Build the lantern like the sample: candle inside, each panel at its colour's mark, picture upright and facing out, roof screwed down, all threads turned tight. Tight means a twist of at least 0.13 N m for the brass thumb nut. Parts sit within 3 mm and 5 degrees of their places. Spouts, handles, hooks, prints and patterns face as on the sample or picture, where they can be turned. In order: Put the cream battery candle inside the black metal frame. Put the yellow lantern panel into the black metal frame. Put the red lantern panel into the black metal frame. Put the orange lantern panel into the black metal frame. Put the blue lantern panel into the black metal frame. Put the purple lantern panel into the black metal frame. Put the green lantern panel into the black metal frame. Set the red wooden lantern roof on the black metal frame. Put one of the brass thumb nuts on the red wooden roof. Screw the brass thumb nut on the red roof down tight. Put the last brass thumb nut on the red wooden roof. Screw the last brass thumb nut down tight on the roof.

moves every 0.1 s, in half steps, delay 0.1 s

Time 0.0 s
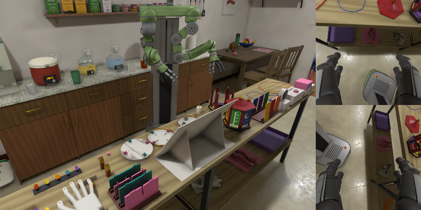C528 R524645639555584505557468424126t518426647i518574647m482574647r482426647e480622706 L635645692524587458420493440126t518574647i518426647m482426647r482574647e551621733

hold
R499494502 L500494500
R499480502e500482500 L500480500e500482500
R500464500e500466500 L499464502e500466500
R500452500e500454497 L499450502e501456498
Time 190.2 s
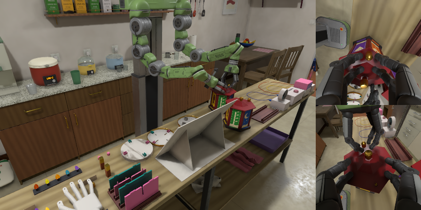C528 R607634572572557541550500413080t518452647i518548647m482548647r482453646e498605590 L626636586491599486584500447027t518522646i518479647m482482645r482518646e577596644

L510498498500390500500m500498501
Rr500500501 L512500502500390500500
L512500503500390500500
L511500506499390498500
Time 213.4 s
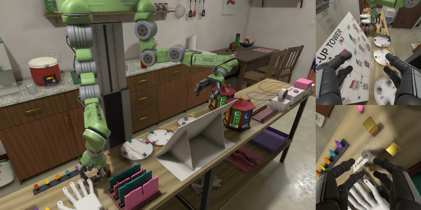C528 R431667405475596514596526493042t518461646i518519647m482519647r482481646e419602469 L562614494439557445433500574080t519548647i518452646m482452647r482548647e527571554

R501510502
hold
hold
hold
R497502503504496500500
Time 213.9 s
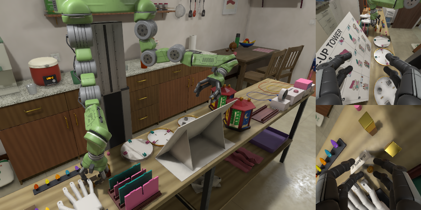C528 R432669405476596514596526493042t518461646i518519647m482519647r482481646e419603469 L562614494439557445433500574080t519548647i518452646m482452647r482548647e527571554

R497506503508492499500
R497508503508490499500
R499512503504492500500
R499514503
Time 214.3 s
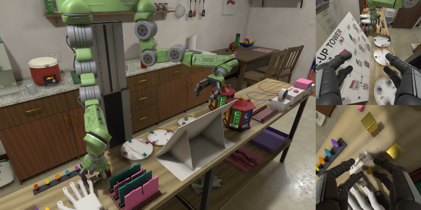C528 R431670405475595517597525499042t518461646i518519647m482519647r482481646e420602467 L562614493439557445433500574080t519548647i518452646m482452647r482548647e527571554

R498512501
R498508501
R497506503
hold
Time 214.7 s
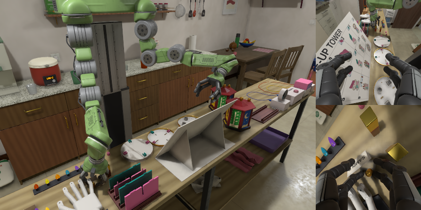C528 R431673405475595517597526500042t518461646i518519647m482519647r482481646e420603466 L562614493439557445433500574080t519548647i518452646m482452647r482548647e527571554

hold
Rm500499500r500513497
R498500501m500487497
Rr500513497
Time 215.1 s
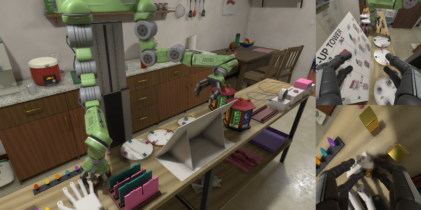C528 R431674406475595517597526500042t518461646i518519647m482518646r482487645e420603467 L562614494439557445433500574080t519548647i518452646m482452647r482548647e527571554

Rr500513497
hold
hold
Rm500489497
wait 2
R499494503
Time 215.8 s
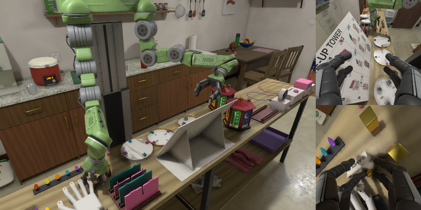C528 R431673406475595517597526500042t518461646i518519647m482517647r482487647e420603467 L562614494439557445433500574080t519548647i518452646m482452647r482548647e527571554

R497484503
R497472503
R495462504
R493450508
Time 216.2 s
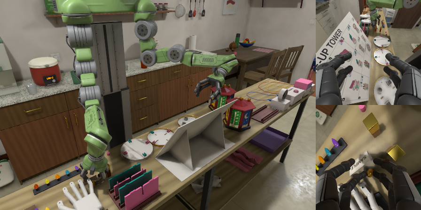C528 R431668406475595517597526500042t518461646i518519647m482517648r482488647e420602468 L562614493439557445433500574080t519548647i518452646m482452647r482548647e527571554

R491438509
R491430509
R493428510
R494444507
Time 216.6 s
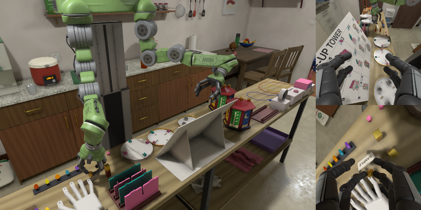C528 R430657407475595517597525500042t518461646i518519647m482517648r482488647e419599470 L562614494439557445433500574080t519548647i518452646m482452647r482548647e527571554

R496462506
R497482503
hold
R498498501502500499500
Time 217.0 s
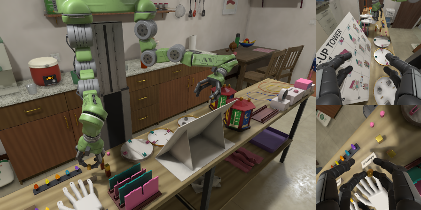C528 R429650408475595517597526500042t518461646i518519647m482517648r482488647e418595470 L562614493439557445433500574080t519548647i518452646m482452647r482548647e527571554

hold
hold
R510490507500490496500e502488504 Le502502499
R524478514502480490500
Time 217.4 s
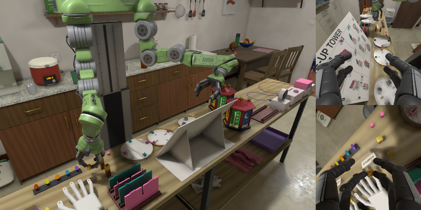C528 R429650408475595518597525501042t518461646i518519647m482517648r482488647e418594470 L562614493439557445433500574080t519548647i518452646m482452647r482548647e527571554

R548458524504462479500
R569444537505444472500
R584434546501430467500
R594434552499422463500
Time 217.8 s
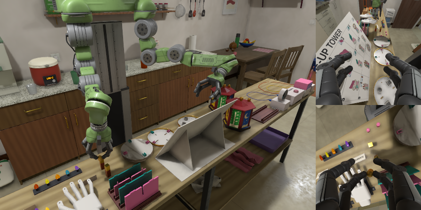C528 R444639415488599512592507539042t518461646i518519647m482517648r482488647e419590477 L562614493439557445433500574080t519548647i518452646m482452647r482548647e527571554

R597438555495418465500
R600444556493418464500
R601452560489418466500
R602458562483416468500
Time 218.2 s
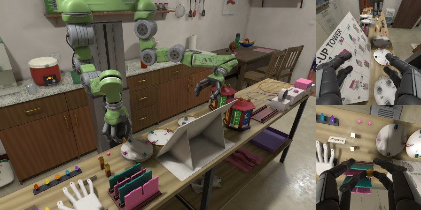C528 R465627426508600505554492584042t518461646i518519647m482517648r482488647e420591485 L562614494439557445433500574080t519548647i518452646m482452647r482548647e527571554

R603462564478416470500
R604468565476418471500
R605472567472420471500
R603478568468422473500
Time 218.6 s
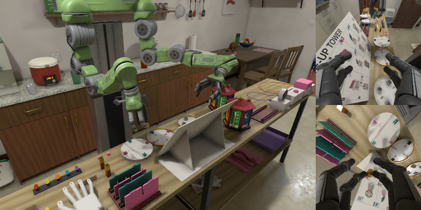C528 R488620440527596497496504600042t518461646i518519647m482517648r482488647e424598490 L562614494439557445433500574080t519548647i518452646m482452647r482548647e527571554

R604482570463424475500
R604486570459426477500
R604490570455428478500
R604494570453430479500
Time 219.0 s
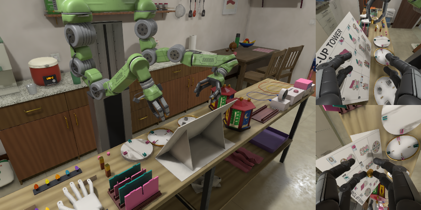C528 R508618452543590491454531583042t518461646i518519647m482517648r482488647e427604493 L562614494439557445433500574080t519548647i518452646m482452647r482548647e527571554

R604498570450434481500
R599500570451438483500
R583500559454448485500
R562498545464462488500
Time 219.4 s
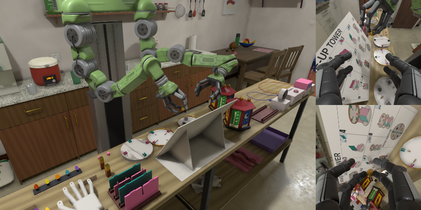C528 R530617467559579485429560538042t518461646i518519647m482518648r482488647e432610498 L562614494439557445433500574080t519548647i518452646m482452647r482548647e527571554

R536498526477478493500
R514500511489490496500
hold
hold
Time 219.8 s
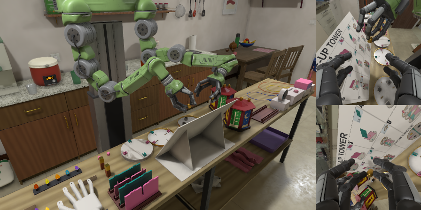C528 R538617472565575483428567518042t518461646i518519647m482518648r482488647e434611501 L562614494439557445433500574080t519548647i518452646m482452647r482548647e527571554

R497498499
hold
hold
B500505502
B499513506
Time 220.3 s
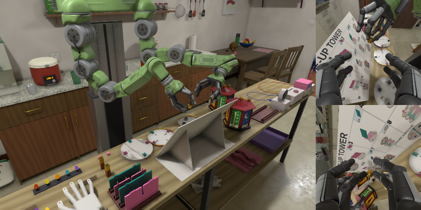C528 R538617471565574483428567519042t518461646i518519647m482518648r482488647e434611501 L562614494439557445433500574080t519548647i518452646m482452647r482548647e528571555

B499522511
B498531516
B497539520
B496546524
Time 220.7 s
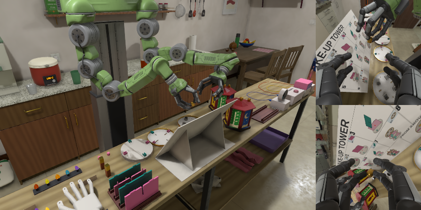C528 R545617479565574485428567517042t518461646i518519647m482518648r482488647e441611506 L568613502441558444431500572080t519548647i518452646m482452647r482548647e533571562

B496551526
B496555528
B496557529
B496557530
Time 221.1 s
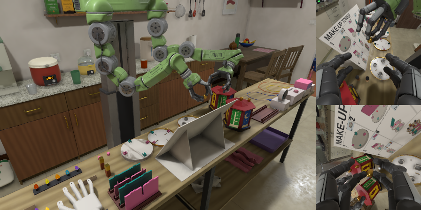C528 R567617503566574490426567511042t518461646i518519647m482518648r482488647e460611522 L588614528445557439426500567080t519548647i518452646m482452647r482548647e548571585

B496557530
B496555528
B496551526
B496545523
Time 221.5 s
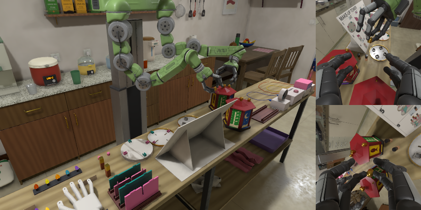C528 R591617536567574496426567504042t518461646i518519647m482518648r482488647e485611545 L610614562451557434420500559080t519548647i518452646m482452647r482548647e565571617

B497538520
B498530516
B499522511
B499513506
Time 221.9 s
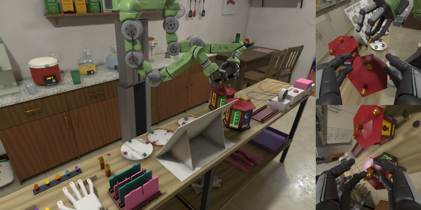C528 R602617554567575499425567500042t518461646i518519647m482518648r482488647e493611555 L620614581454557431417500555080t519548647i518452646m482452647r482548647e571571630

hold
hold
hold
hold
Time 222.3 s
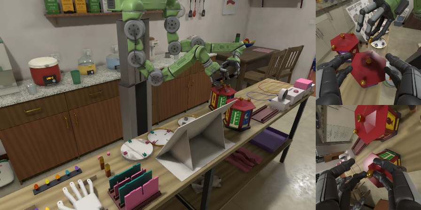C528 R604617557567574500426567500042t518461646i518519647m482518648r482488647e495611558 L621614585455557431416500554080t519548647i518452646m482452647r482548647e572571634

hold
hold
R499502504497498507500 L498508502
R496506503492498513500 L493518497e500520498
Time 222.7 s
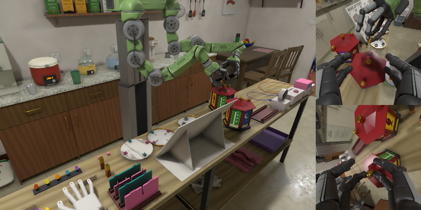C528 R604617557567574500426567500042t518461646i518519647m482518648r482488647e496611558 L621614585455557431416500554080t519548647i518452646m482452647r482548647e572571634

R497512505486496525500e519492503 L491538495e498544498
R499516506481494535500 L491552493e498552498
R499518508479492544500 L491550495e498544498
R502518512479490544500 L494542499500500498500
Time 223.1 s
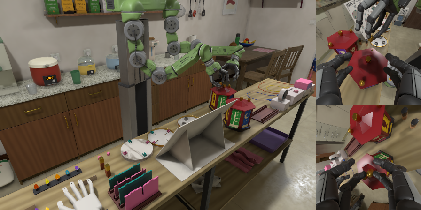C528 R603620558554584495416553492042t518461646i518519647m482518648r482488647e503607560 L620621584455557431416500555080t519548647i518452646m482452647r482548647e572578634

R500518510482492539500 L496526501
R497512509487494531500 L496510499
R494506503493496519500
R494502501497498509500
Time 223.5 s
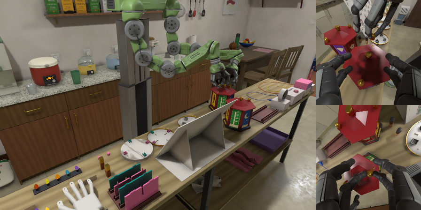C528 R604624560529595485405526481042t518461646i518519647m482518648r482488647e515598563 L620628584455557431416500555080t519548647i518452646m482452647r482548647e571583634

hold
hold
hold
hold
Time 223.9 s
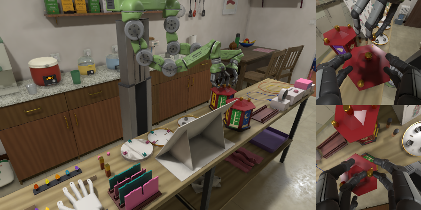C528 R603625560525596484404522480042t518461646i518519647m482518648r482488647e517596564 L620628583455557431416500555080t519548647i518452646m482452647r482548647e571583634

hold
hold
L494498499
hold
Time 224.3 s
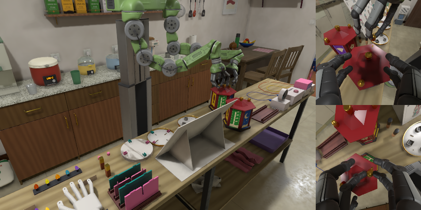C528 R603625560525596484404522480042t518461646i518519647m482518648r482488647e517596564 L620628584455557431416500555080t519548647i518452646m482452647r482548647e571583634

R496498499
hold
hold
R498510500502498502500 L498504500
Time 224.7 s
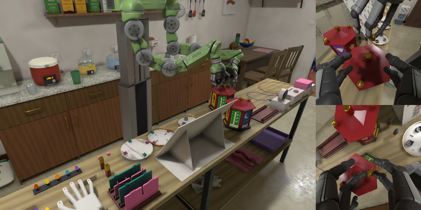C528 R603625560525596484404522480042t518461646i518519647m482518648r482488647e517597564 L620628584455557431416500555080t519548647i518452646m482452647r482548647e571583634

R500518500 L498510500
R498516500502500502500 L496516499
R498506500502500500500 L496518499
L496518501
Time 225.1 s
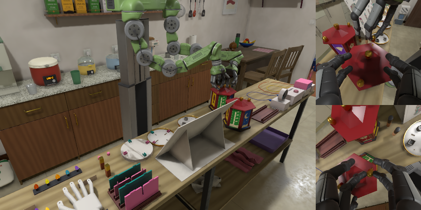C528 R603628560524596486404521480042t518461646i518519647m482518648r482488647e517597563 L620631583455557431416500555080t519548647i518452646m482452647r482548647e571585634

L498518500
L498516500
L496514501
L496508501
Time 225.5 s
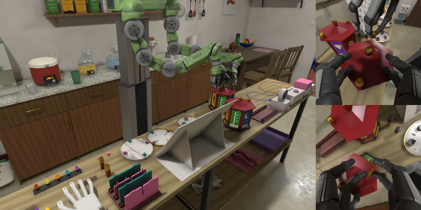C528 R603628560524596486404521480042t518461646i518519647m482518648r482488647e516597563 L620634584455557431416500555080t519548647i518452646m482452647r482548646e572586634

hold
L496506501
hold
Lm500500499
hold
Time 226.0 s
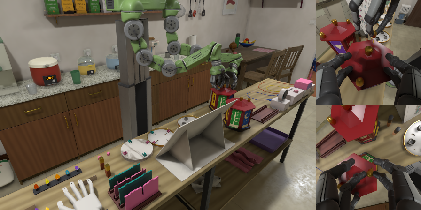C528 R603628560524596486404521480042t518461646i518519647m482518648r482488647e517597563 L620634583455557431416500554080t519548647i518452646m482452647r482548646e572586634

hold
R500500500
hold
Lr500499501
R498498498 Lm500500501
hold
R498504500
R498514502
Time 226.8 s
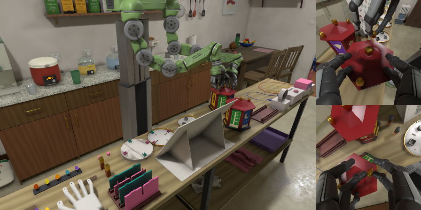C528 R603628560524596486404521480042t518461646i518519647m482518648r482488647e517597563 L620634584455557431416500554080t519548647i518452646m482452646r482548647e572586634

R498520500500502500500
R498520500
R498516500
R498514500
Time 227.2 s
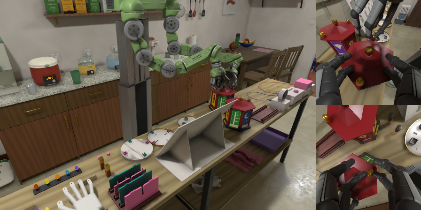C528 R604632560524596486404521481042t518461646i518519647m482518648r482488647e516599563 L620634584455557431416500554080t519548647i518452646m482452647r482548647e572586634

R498510500
L496506501500500500500
hold
hold
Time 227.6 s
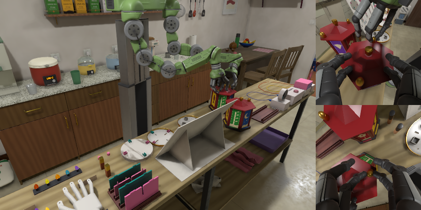C528 R603634560524596486404521481042t518461646i518519647m482518648r482488647e515599563 L620634584455557431416500554080t519548647i518452646m482452647r482548647e572586634

Rt500506500i500504500m500497499r500501500
R498500498t500511500
Rt500512500i500503500
Rt500505500i500498500m500495498r500503499
Rt500506500i500501500m500505499r500489499
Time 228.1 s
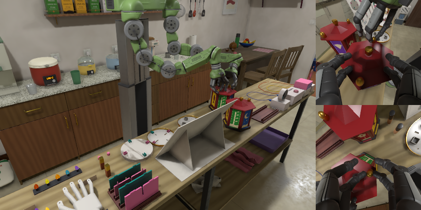C528 R603634560524596486404521481035t518472647i518523647m482518648r482487647e515599563 L620634584455557431416500554080t519548647i518452646m482452647r482548647e572586634

Ri500501500m500507499r500487499
Ri500501500m500507499r500488499
Rm500503500r500496500
hold
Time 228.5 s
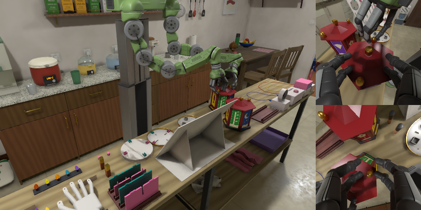C528 R603634560524596486404521481031t518476647i518523647m482523647r482476646e515599563 L620634584455557431416500554080t519548647i518452646m482452647r482548647e572586634

R498492500t500501500i500498500m500498500r500501500
R498478500t500508498i500488497m500489497r500510497
R498466500502500500500t500502500i500498500m500498500r500502500
R498460502504498501500t500505499i500492498m500492498r500508498 Lr500499500
